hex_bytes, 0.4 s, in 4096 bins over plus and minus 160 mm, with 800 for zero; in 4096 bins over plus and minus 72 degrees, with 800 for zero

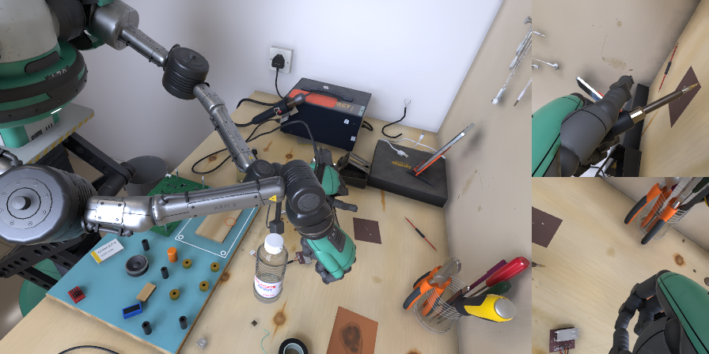R 135 493 350, -19 96 23, 92 25 -31, 0, tips 17 40 105, 20 51 107, 7 44 69, -10 41 61, -22 40 55. L 201 501 551, 50 70 51, -86 49 16, 0, tips 66 -95 79, 22 -46 76, 5 -43 70, -12 -40 63, -29 -44 58. Base. Camera 558, 5 64 77, 100 -7 0

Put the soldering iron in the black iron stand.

800800800800800800FFF80080080080080080080080080080080080080080080098E84E7A58538F7832FFF800800800800800800800800800800800800800800800800800800
